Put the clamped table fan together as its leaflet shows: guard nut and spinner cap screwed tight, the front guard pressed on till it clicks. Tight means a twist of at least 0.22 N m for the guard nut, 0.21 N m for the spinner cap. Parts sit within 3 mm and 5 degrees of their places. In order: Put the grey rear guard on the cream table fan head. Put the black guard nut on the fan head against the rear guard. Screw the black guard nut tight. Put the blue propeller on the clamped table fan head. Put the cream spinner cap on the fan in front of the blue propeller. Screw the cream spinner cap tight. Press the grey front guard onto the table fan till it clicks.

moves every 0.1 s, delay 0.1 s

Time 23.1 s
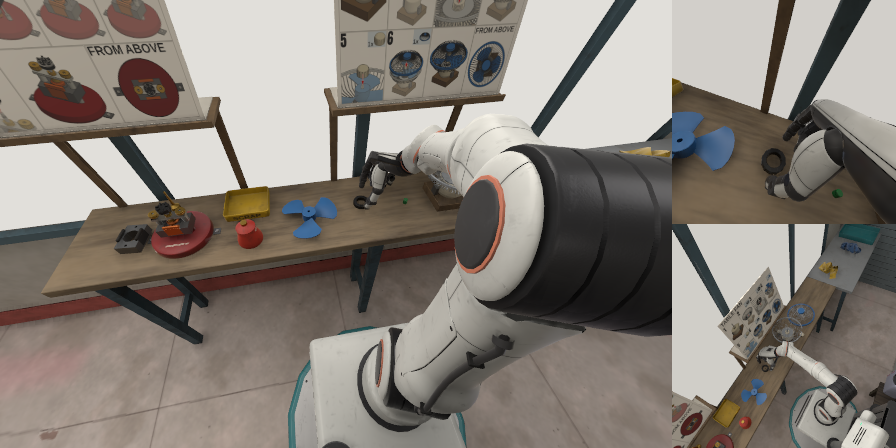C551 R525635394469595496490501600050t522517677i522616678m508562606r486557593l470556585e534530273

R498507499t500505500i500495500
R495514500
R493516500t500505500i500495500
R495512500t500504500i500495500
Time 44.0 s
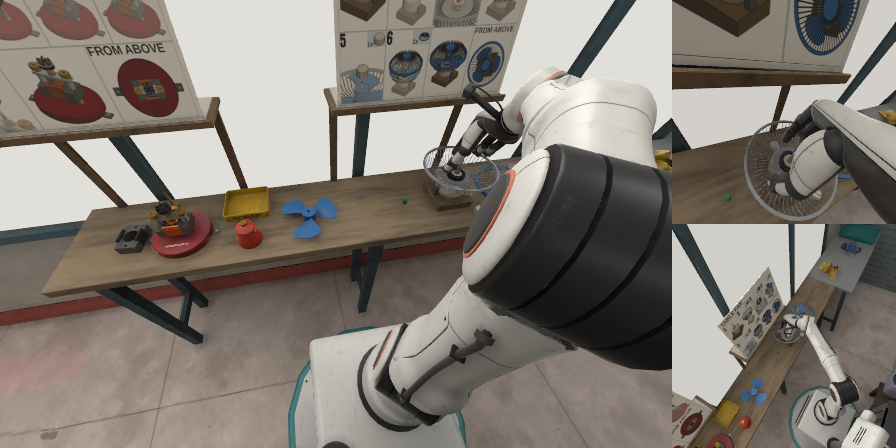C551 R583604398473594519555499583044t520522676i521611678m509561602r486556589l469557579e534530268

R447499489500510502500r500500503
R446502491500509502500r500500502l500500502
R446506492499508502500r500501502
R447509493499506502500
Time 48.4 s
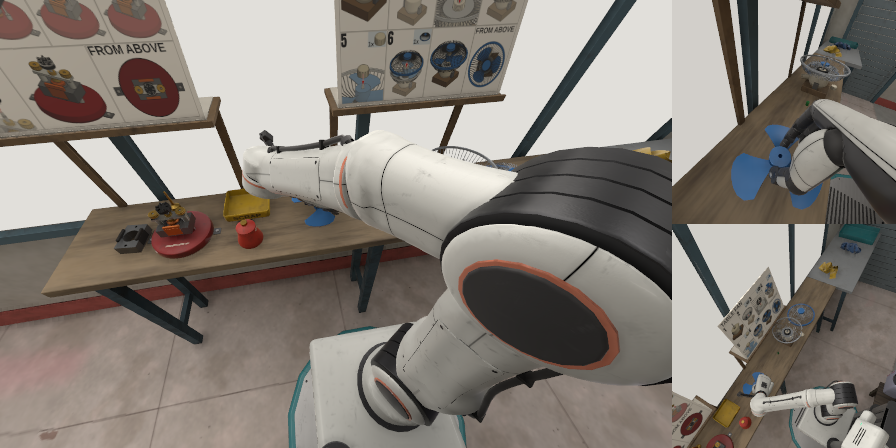C551 R492626380485591539595502531022t521534676i521594678m510562594r486558584l470558576e533530268

R547476508t501521495i503479494r500502497l500501497
R547475508m500502498
R546475508501501499500r499502499
R547475509r499502499
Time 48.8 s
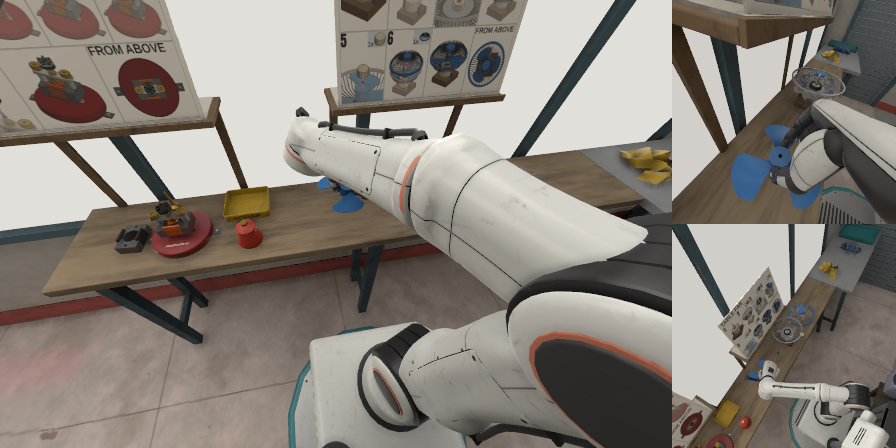C551 R512615384485591539595503531022t521535676i521594678m510563590r486559580l469559572e539531257

R547476510
R547476510
R547477510
R547477510501500499500
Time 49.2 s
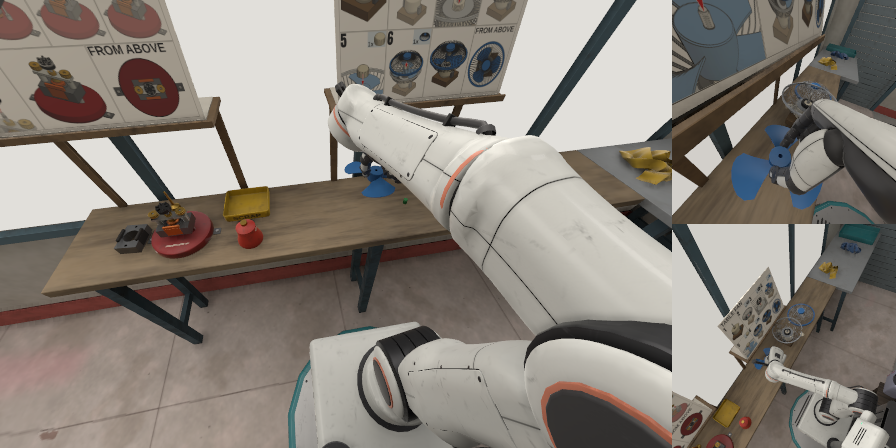C551 R535604388485591539595503532023t521535676i521594678m510564589r485561579l469559572e537532249

R548478510
R549480509
R550483509
R551489510501500499500
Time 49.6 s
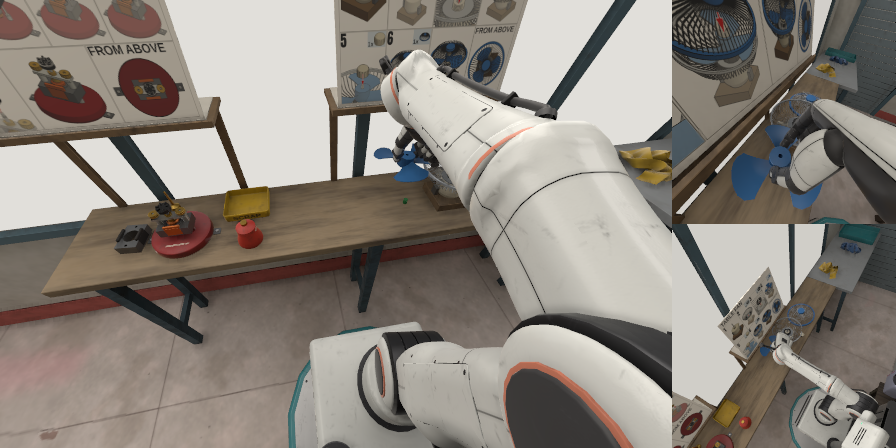C551 R556595392484591539595503532023t521535676i521594678m510564589r485561579l469559572e532532250

R552494510
R552498510501500499500
R552500511501500499500
R551503511501500499500
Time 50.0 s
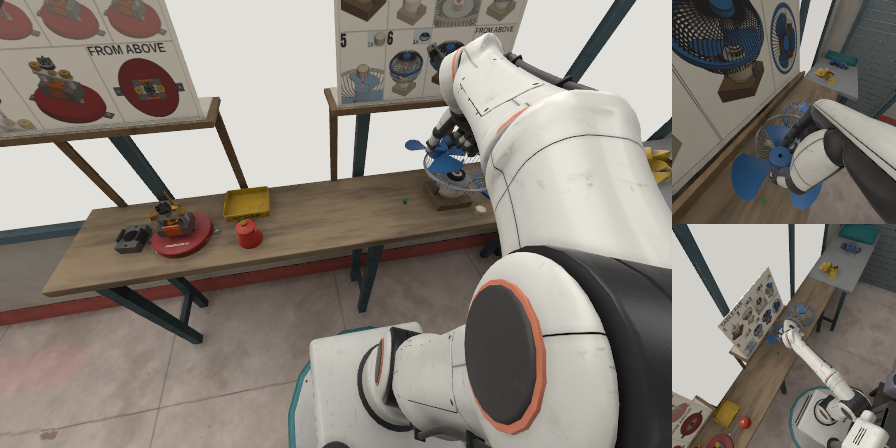C551 R578592396483591539594503534023t521535676i521594678m510564589r485561579l469559572e530531259

R547506509501500499500
R534510506
R519513504
R508509502
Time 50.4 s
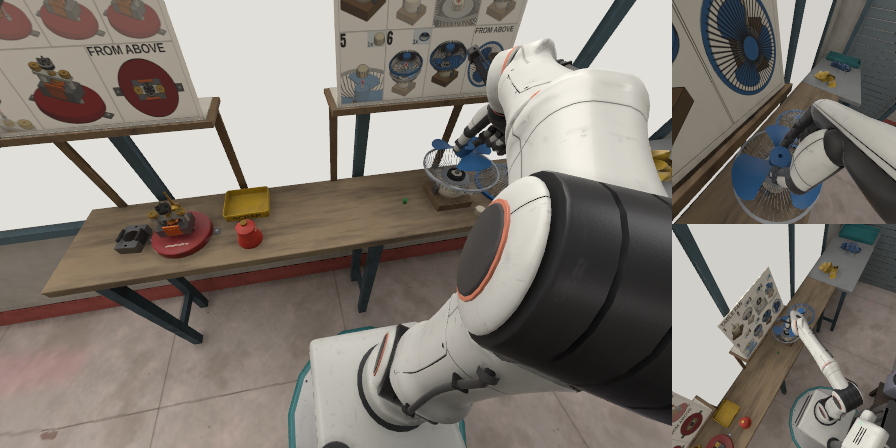C551 R595595399482591538593503535023t521535676i521594678m510564589r485561579l469559572e532530266

hold
R500500499500500499500
R499500500500500499500
hold
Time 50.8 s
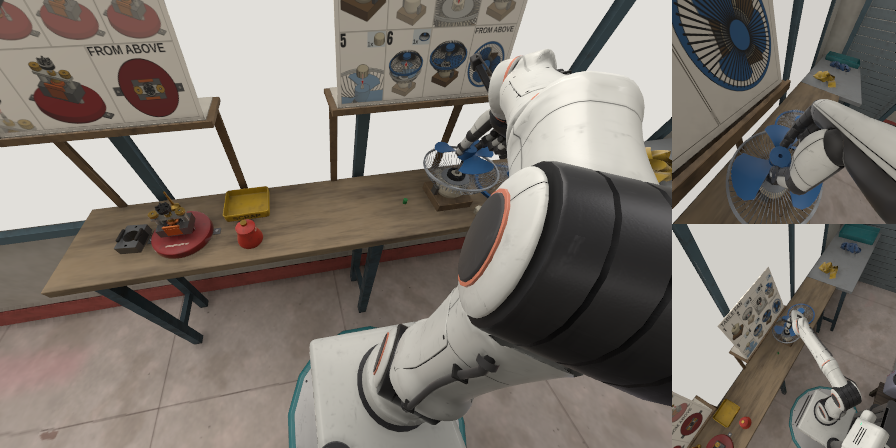C551 R597597400483591539594502535023t521535676i521594678m510564589r485561579l469559572e533530267

hold
R500499499
hold
R500500499500500499500
R499503500501500498500
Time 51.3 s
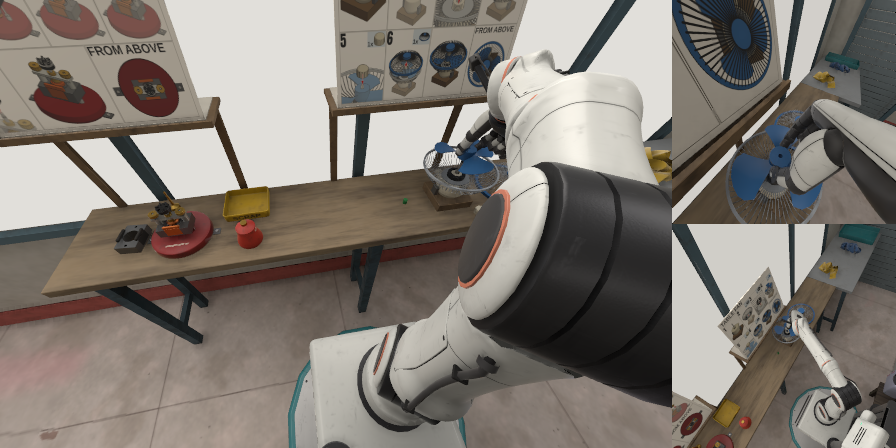C551 R597598400484591539594501535023t521535676i521594678m510564589r485561579l469559572e533530267

R498505500501500498500
R499505499
R500505499
R500505499
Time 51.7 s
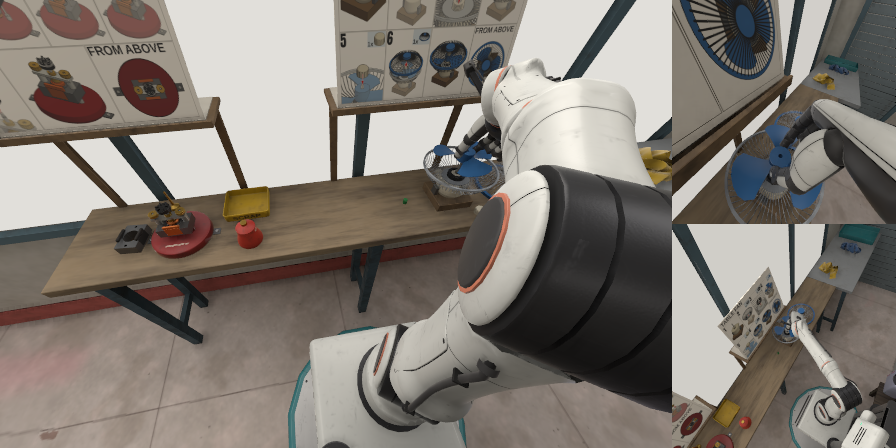C551 R597600400486591540594499535023t521535676i521594678m510564589r485561579l469559572e533530266

R500504500
R500504500
R500505499
R500505499
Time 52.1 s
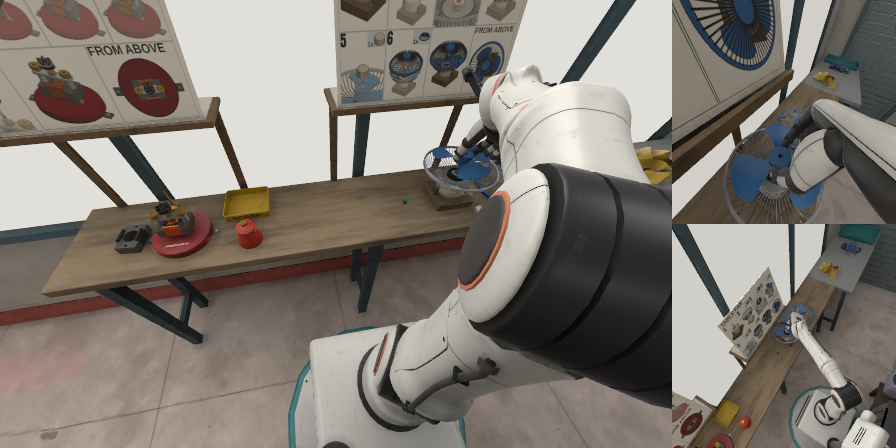C551 R597603400486591540594499535023t521535676i521594678m510564589r485561579l469559572e533530267

R500505499
R500505500
R500505500
R500505499
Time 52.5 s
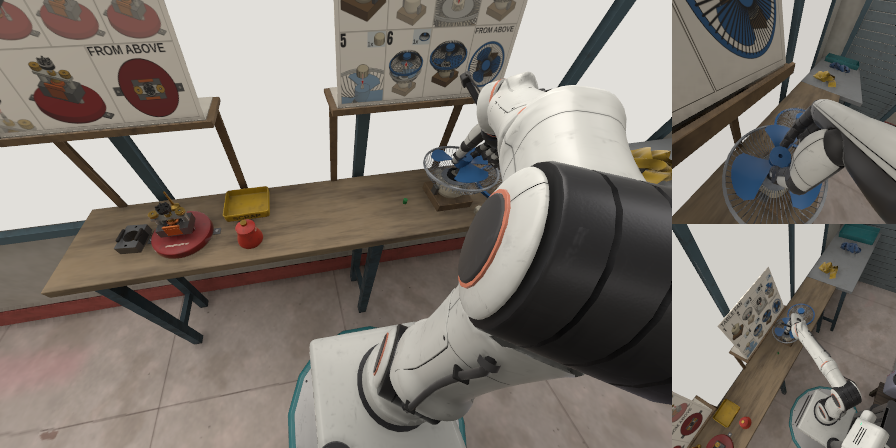C551 R597605400486591540594499535023t521535676i521594678m510564589r485561579l469559572e533530267

R500505499
R500505499
R499505500
R500505500
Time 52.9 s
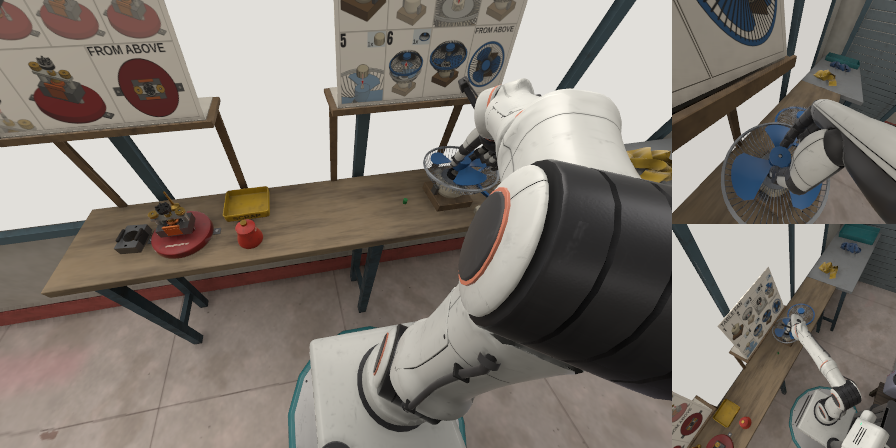C551 R597607400486591540594499535023t521535676i521594678m510564589r485561579l469559572e533530268

R500505499
R500505499
R500504499
hold
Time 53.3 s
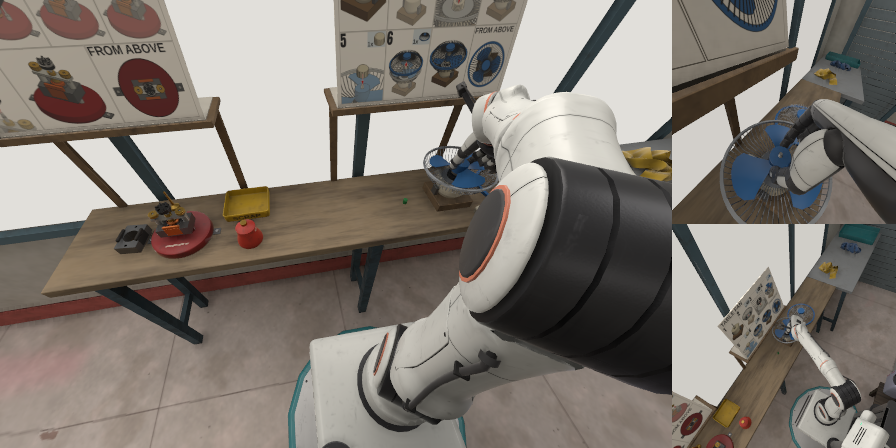C551 R597610400486591540594499535023t521535676i521594678m510564589r485561579l469559572e533530268

hold
Rt500519495i503480494
Rt500509498i501490498
R500500500t500499500i500501500
hold
R499498499t500499500i500502500
R499490499t500498500i500502500
R501482499t500497500i500503500
